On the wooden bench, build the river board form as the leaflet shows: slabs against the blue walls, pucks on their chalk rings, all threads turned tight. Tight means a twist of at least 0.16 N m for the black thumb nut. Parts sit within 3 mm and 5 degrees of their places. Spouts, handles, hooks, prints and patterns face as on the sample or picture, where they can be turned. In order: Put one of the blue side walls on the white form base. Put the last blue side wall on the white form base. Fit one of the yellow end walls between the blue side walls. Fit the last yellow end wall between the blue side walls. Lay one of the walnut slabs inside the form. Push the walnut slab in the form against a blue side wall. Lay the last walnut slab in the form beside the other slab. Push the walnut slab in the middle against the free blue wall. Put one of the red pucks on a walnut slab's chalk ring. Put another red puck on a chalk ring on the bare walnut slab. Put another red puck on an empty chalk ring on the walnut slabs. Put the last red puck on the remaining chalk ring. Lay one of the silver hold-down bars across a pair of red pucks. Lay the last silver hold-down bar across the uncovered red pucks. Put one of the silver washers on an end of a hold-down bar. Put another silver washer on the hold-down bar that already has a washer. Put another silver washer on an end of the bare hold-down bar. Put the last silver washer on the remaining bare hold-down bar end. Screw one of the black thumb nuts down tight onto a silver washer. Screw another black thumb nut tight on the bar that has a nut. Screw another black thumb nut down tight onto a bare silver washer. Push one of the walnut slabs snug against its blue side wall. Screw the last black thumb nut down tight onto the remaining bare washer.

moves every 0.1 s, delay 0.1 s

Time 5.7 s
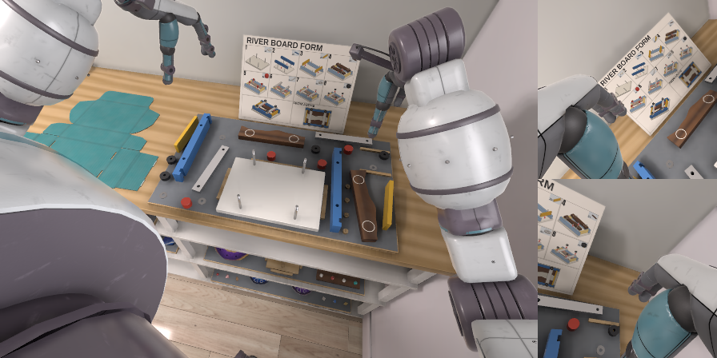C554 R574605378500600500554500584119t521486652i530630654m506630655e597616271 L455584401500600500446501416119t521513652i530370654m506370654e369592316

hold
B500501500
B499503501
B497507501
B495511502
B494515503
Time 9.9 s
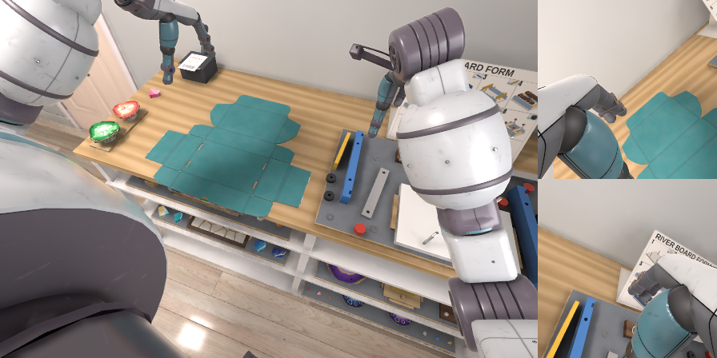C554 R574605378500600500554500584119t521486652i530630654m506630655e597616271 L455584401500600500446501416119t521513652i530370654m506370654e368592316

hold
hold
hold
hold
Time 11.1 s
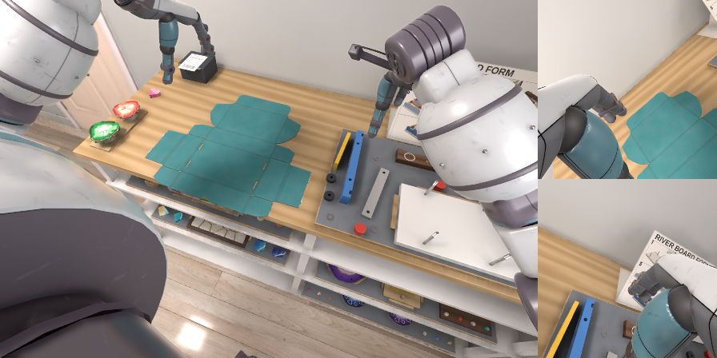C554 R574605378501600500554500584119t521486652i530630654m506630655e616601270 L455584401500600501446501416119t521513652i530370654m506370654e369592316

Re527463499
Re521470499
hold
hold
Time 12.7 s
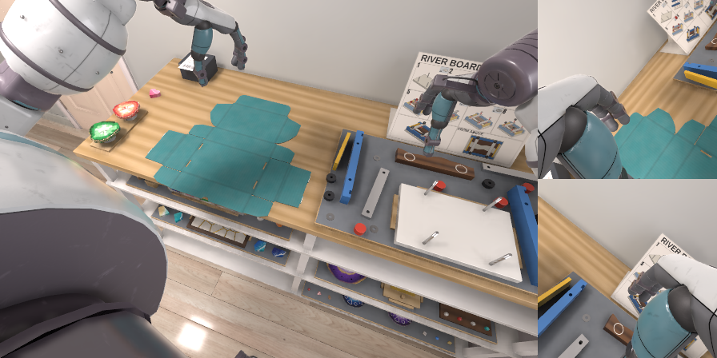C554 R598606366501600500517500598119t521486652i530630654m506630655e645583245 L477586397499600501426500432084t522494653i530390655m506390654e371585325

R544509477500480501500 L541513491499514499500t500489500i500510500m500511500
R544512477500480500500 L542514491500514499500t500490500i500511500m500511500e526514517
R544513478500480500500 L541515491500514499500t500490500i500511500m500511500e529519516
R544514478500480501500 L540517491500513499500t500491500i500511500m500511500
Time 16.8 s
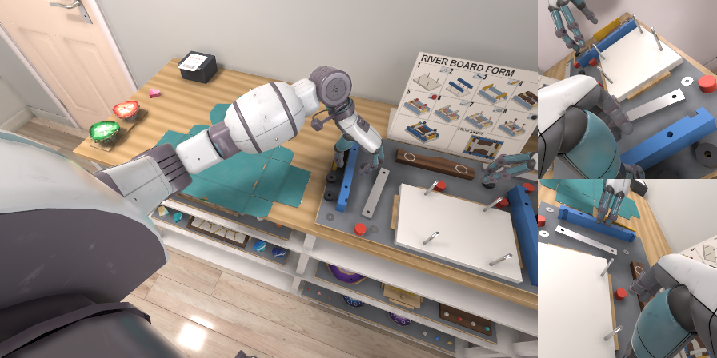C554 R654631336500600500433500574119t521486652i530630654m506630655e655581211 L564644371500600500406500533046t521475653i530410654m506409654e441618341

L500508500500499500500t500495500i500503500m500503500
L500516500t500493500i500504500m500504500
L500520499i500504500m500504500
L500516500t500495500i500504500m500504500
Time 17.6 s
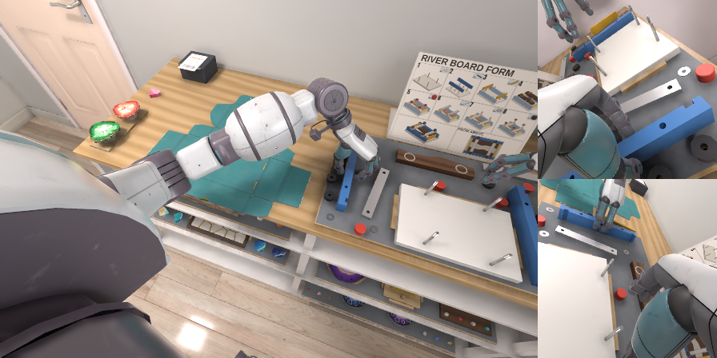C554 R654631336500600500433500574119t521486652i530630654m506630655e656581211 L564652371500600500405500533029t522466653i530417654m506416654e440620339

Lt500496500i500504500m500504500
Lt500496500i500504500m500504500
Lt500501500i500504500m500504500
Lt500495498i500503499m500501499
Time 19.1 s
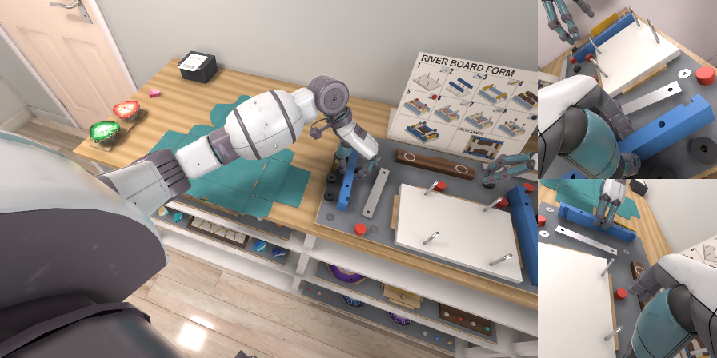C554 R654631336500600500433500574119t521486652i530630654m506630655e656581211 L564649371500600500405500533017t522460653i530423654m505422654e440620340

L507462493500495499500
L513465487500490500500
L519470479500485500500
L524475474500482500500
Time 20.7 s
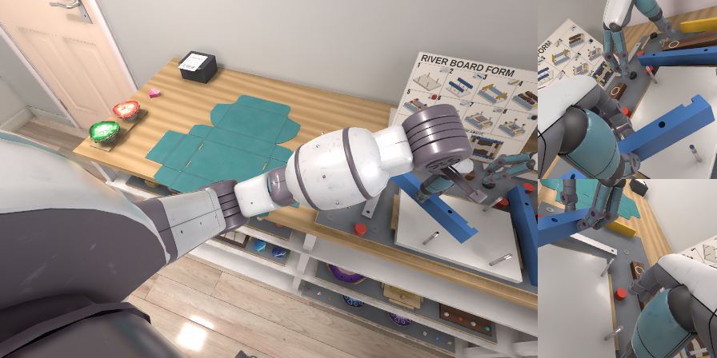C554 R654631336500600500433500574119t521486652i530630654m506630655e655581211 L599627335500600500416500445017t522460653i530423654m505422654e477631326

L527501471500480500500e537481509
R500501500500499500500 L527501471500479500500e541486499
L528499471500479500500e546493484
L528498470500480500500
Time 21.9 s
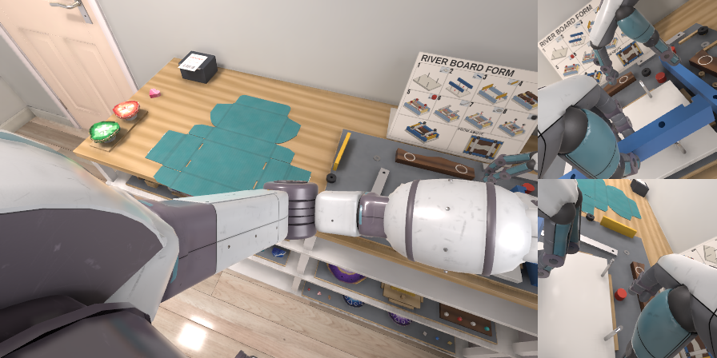C554 R655631336500600500432500573119t521486652i530630654m506630655e655581211 L624629309500600501467501406017t522460653i530423654m505422654e515618320

L500499500
hold
hold
L500501500501500501500
L501503500502500501500e502495504
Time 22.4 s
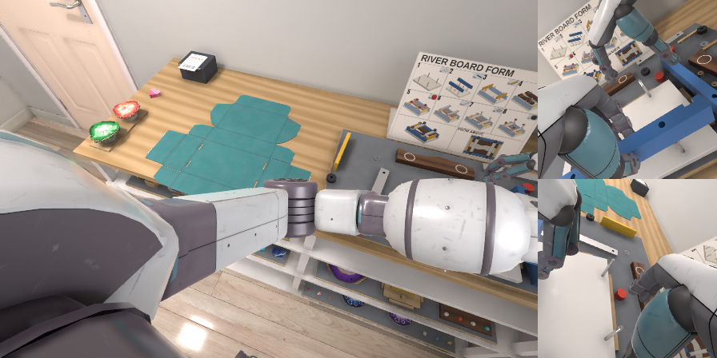C554 R655631336500600500432500573119t521486652i530630654m506630655e655581211 L624629309500600500466500406017t522460653i530423654m505422654e515618321

L502504500503500501500e502492507
L501505500e501493507
L500506500t503474491i499518494m501510496e499497504
L500506500e498499503
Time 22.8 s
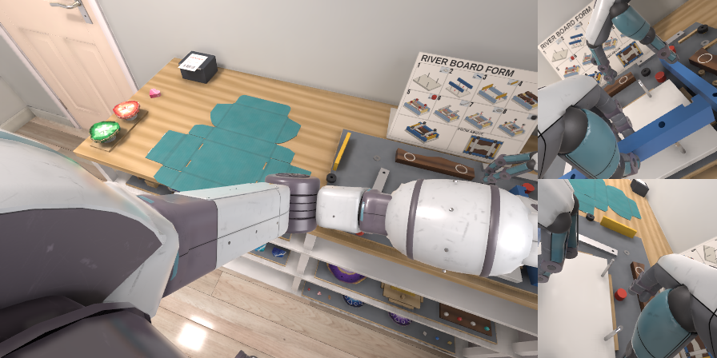C554 R655631337500600500432500573119t521486652i530630654m506630655e655581211 L625630309499600503467503406017t522460653i530423654m505422654e515616323

L500505500e499499503
L500505500e499498503
L500506500
L500505500
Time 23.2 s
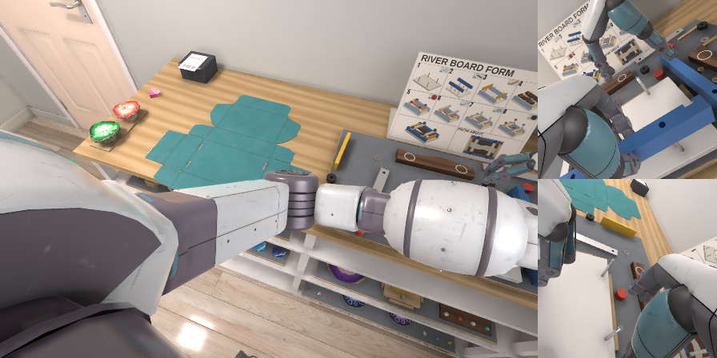C554 R655631336500600500432500573119t521486652i530630654m506630655e656581211 L625633309499600503467503406017t522460653i530423654m506422654e515615324

L500505499
L500506499
L500505500
L500506500
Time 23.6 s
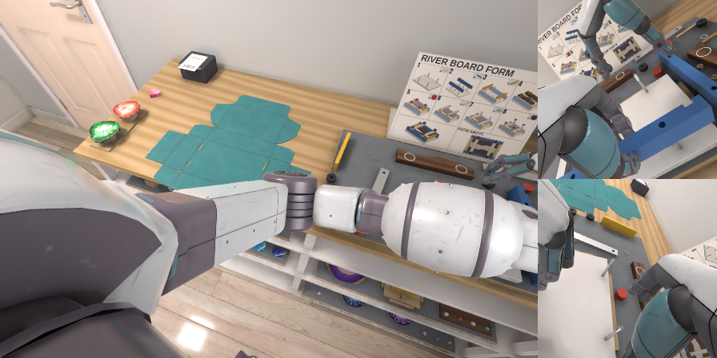C554 R655631336500600500432500573119t521486652i530630654m506630655e655581211 L625636309499600503467503406017t522460653i530423654m506422654e514616323

L500505500
L500505500
L500505500
L500506500
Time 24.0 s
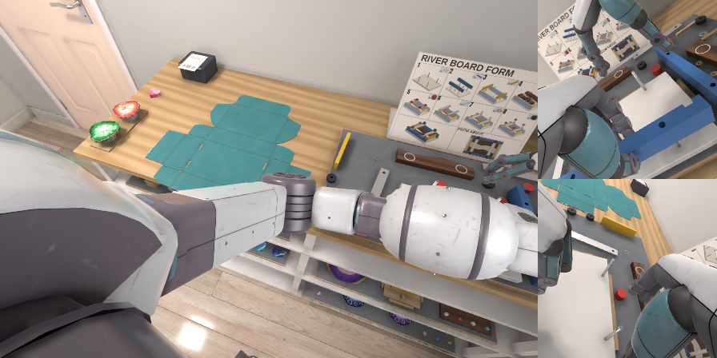C554 R655631336500600500432500573119t521486652i530630654m506630655e656581211 L625638309499600503466503406017t522460653i530423654m506422654e513617323

L500506500
L499506500
L499505500
L500505500
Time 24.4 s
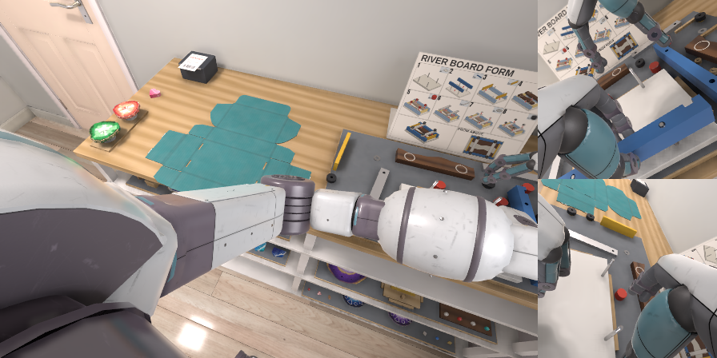C554 R655631336500600500432500573119t521486652i530630654m506630655e655581211 L625641309499600503467503406017t522460653i530423654m506422654e512618322

L500505500
L500506499
L500506500
L500506500
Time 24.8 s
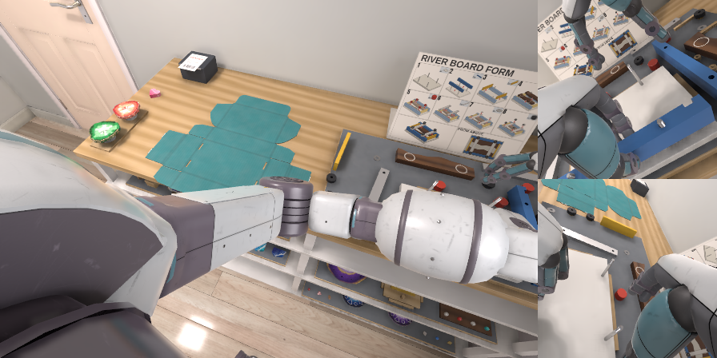C554 R655631336500600500432500573119t521486652i530630654m506630655e655581211 L625643309499600503467503406017t522460653i530423654m506422654e512619322

L500505500e499500502
L500505500e499499502
L500505500
L500506500
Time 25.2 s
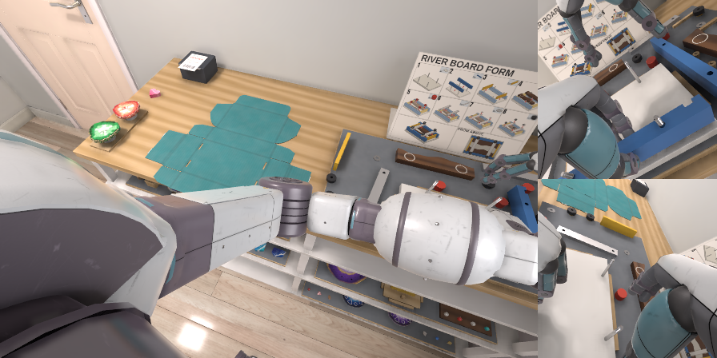C554 R655631336500600500432500573119t521486652i530630654m506630655e656581211 L625646309499600503466503406017t522460653i530423654m506422654e511619322

L500506500
L500505500
hold
hold
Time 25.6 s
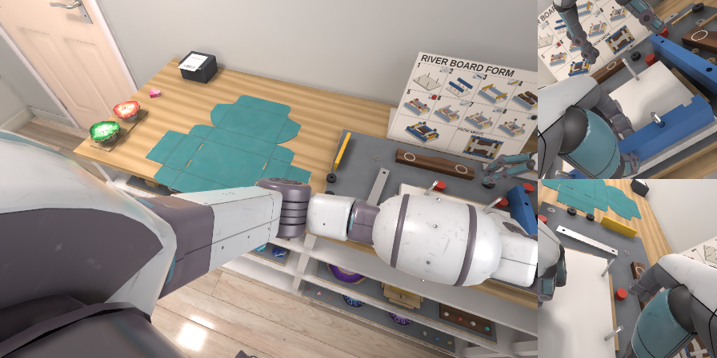C554 R655631337500600500432500573119t521486652i530630654m506630655e656581211 L625648309499600503467503406017t522460653i530423654m506422654e511620322

hold
R501500500t500503501i500497501m500497500 L500501500t502487496i499509497m500505498
R501500499500499500500t500506501i500493501m500493500 L500499500t500501500i500501500m500501500
R502500498t500510501i500490501m500490500 Li500499500m500499500
R503499497500498500500t500511501i500490500m500489500 L500498500
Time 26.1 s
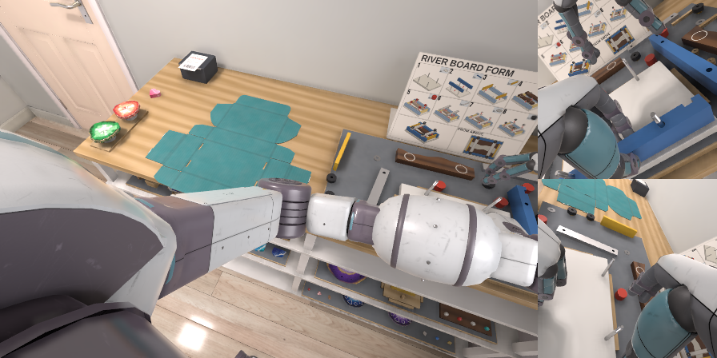C554 R655631336500600500432500573117t522489653i530626655m506627654e656582211 L625648309499600503467503406019t522461653i530422654m506422654e511620322

R504499497500497500500t500510500i500491500m500489500 L500492500t500499500i500499500m500499500
R505499496500496500500t500510500i500490500m500489500 L500485500t500501500i500499500m500499500
R505500496500495500500t500510500i500490500m500489500 L499476500t500505500i500495500m500495500
R506501495500495500500t500511500i500490500m500489500 L496471501500501500500t500507500i500494500m500494500e505490508
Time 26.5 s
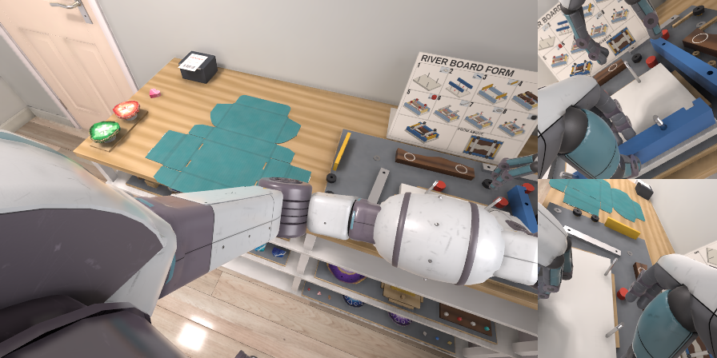C554 R656631335500600500429500570090t522503653i530613655m506613654e656581211 L625645309499600503466503406022t522462653i530420655m506420654e511619322

R506501494500495500500t500511500i500490500m500489500 L487470504500505500500i500496500m500496500e494490517
R508500493500494500500t500509500i500489500m500489500 L475474510500509500500t500502500m500499500e479493524
R508500493500494500500t500509500i500489500m500489500 L461480515499513500500e461497531
R507499494500493500500t500509500i500489500m500489500 L451484518499516500500e447498535
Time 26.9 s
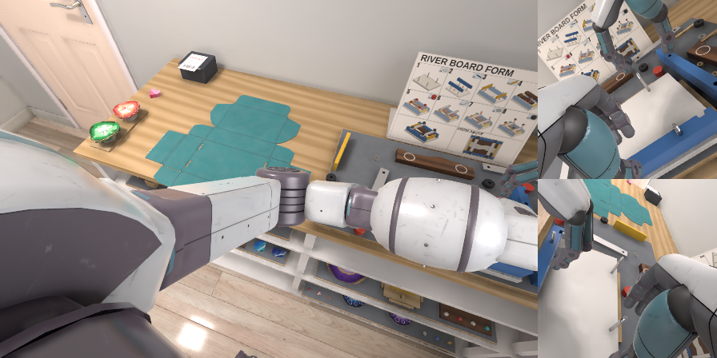C554 R659631333500600500424500565063t522516654i530599655m506599655e655581212 L620633311500600504461503408033t521469653i530415655m506415654e508616328

R506500494499493499500t500509500i500489500m500489500 L445491520499519501500e436498535
R507499494499493499500t500509500i500494500m500495500 L444496521499519501500e430496532
R508500493500494500500t500509500i500495500m500495500 L445499520499519501500e426494529
R508500493500494500500t500507498i500493498m500496499 L445500520499519501500e424491525
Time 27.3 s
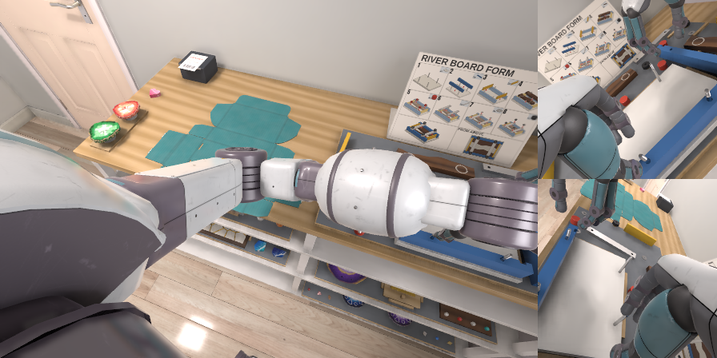C554 R662631330501600500418500557040t522526654i530586655m506586655e656580213 L600629318500600503440503420033t521468653i530415655m506415654e485615341

R508502493500494500500t500500499i500498500m500499500 L445501520499520501500e421487522
R508502494499493500500t500501500m500499500 L445501520499519500500e419482519
R508505493499493500500t500507499i500496499m500498499 L445501520498519500500
R507506494500493500500t500499501i500501500m499500500 L445501520498519501500
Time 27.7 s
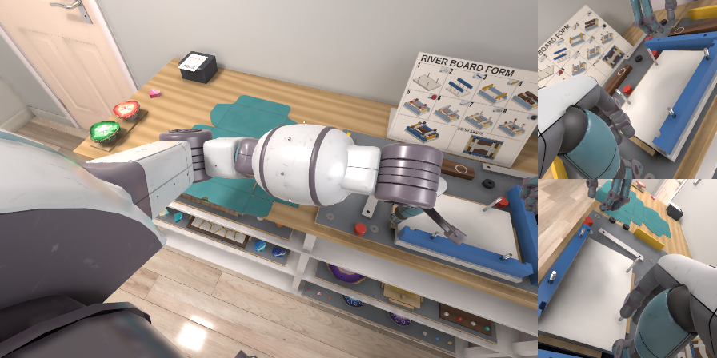C554 R665631327500600500413500550033t522531653i530583655m506584654e656580214 L578629326501600503421503439033t521468653i530415655m506415654e454610350

R507509493500494500500t500499500i501500500m499500500 L445500520499519501500
R507511493500494500500t500497501i500503501m500501501 L447500519499519501500
R507512494499495500500 L452501517498517500500e431462499
R507512495499495499500 L460500515498514500500e443464497
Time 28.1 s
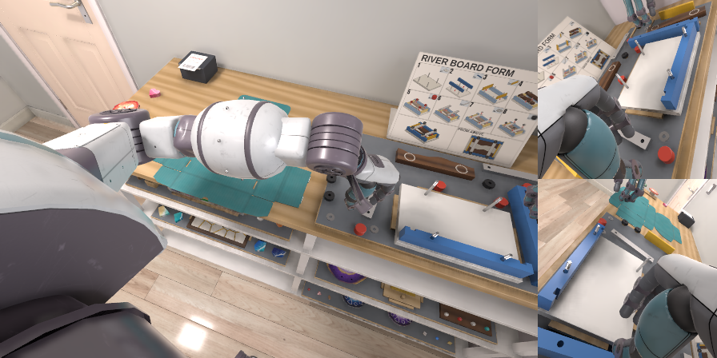C554 R668634324500600501409500542031t521532653i530583655m505583654e656580215 L556628333500600503407501462033t521468653i530415655m506415654e422598352

R506512496500495499500 L470501512499510500500
R506512495500496500500 L480501509499507501500
R505512495500496500500 L490502504
R505510496500497500500
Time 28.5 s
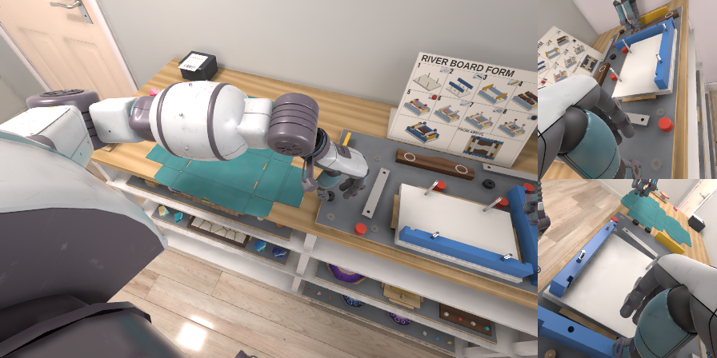C554 R671639323500600500406500535031t522532653i530583655m506584655e655581216 L543629338501600502403501477033t521468653i530415655m506415654e405587351

R504508498500497500500
R503507498499498500500
R502506498500498499500
R502505498500498499500
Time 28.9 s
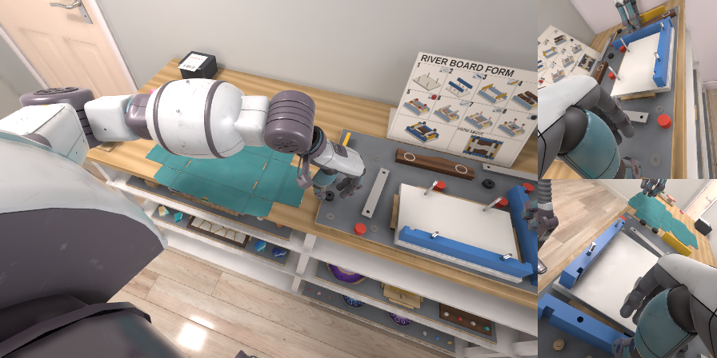C554 R672643321500600500405500532031t522532653i530583655m506584655e654582218 L542629338500600501402500478033t521468653i530415655m506415654e403586351

R502504498
R501503499
hold
hold
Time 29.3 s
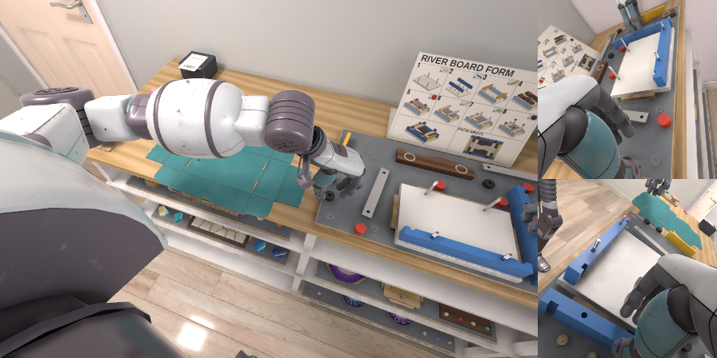C554 R673645321501600500405500530031t522532653i530583655m506584655e654583218 L542629338500600501402500478033t521468653i530415655m506415654e404586351

hold
R500510501500499501500
R500519502
R500524501e497506507
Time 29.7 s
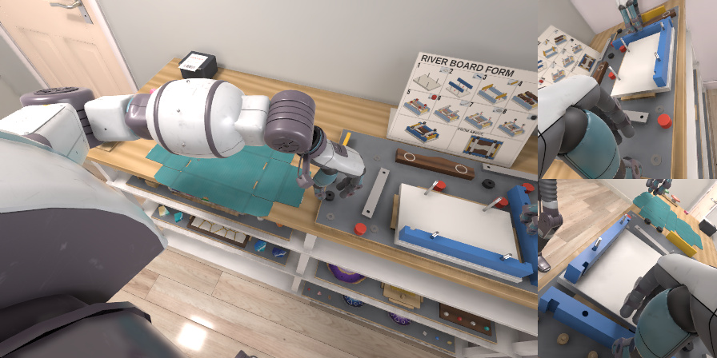C554 R673647321500600500404500529031t522532653i530583655m506584655e654583219 L542629338500600501402500478033t521468653i530415655m506415654e404586351

R500519501
R500511500
hold
hold
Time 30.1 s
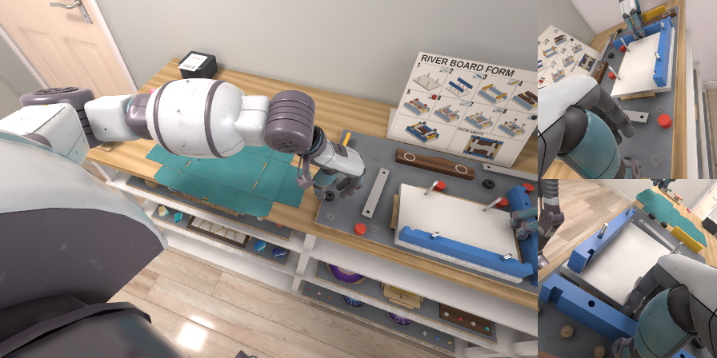C554 R673654321499600500404500529031t522532653i530583655m506584655e652585220 L542629338500600501402500478033t521468653i530415655m506415654e403586351

hold
hold
Rt500505500i500496500m500496500
Rt500506500i500494500m500495500
Rt500506500i500494500m500495500
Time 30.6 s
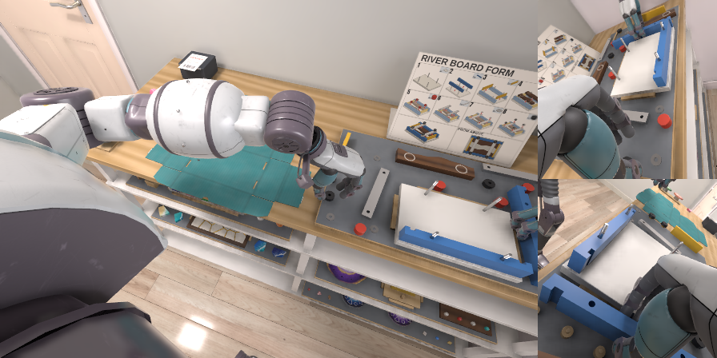C554 R673654321500600500404500529027t522534653i530581655m506582655e652585220 L542629338500600501402500478033t521468653i530415655m506415654e403586351

Rt500505500i500494500m500495500
Rt500499500i500499500m500495500
Rt500502499i500498499m500499499
Rt501513496i500492497m500497498
Rt502525492i500485495m500494497
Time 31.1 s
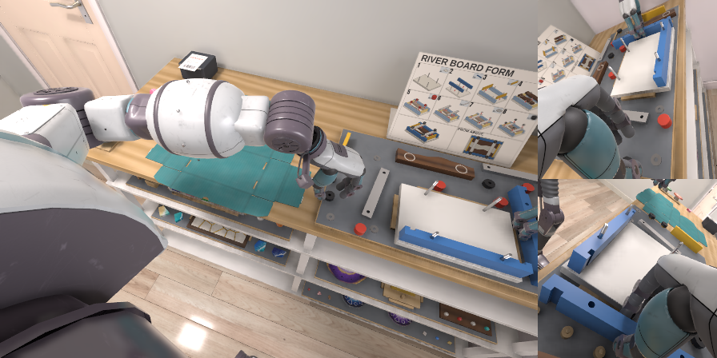C554 R673654321500600500404500529021t521536654i530577655m506577655e652585220 L542629338500600501402500478033t521468653i530415655m506415654e404586351

Rt503531489i500481493m500491496
Rt503529490
Ri499481493m501491496
hold
hold
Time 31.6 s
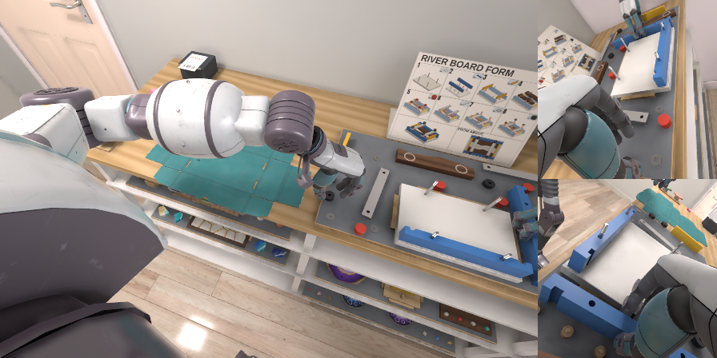C554 R673654321500600500404500529017t522539653i530576654m506577654e652585220 L542629338500600501402500478033t521468653i530415655m506415654e404586351

R500493500
R500485500
R499473501500501500500
R497465502500503500500
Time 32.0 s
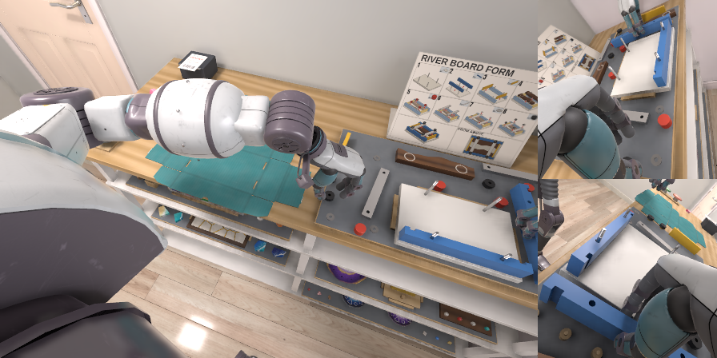C554 R673650321500600500404500529017t522539653i530576654m506577654e653584220 L542629338500600501402500478033t521468653i530415655m506415654e403586351

R493458505500508500500
R489457508500513500500e508487484
R484464510500517500500e507489482
R482474511500519501500
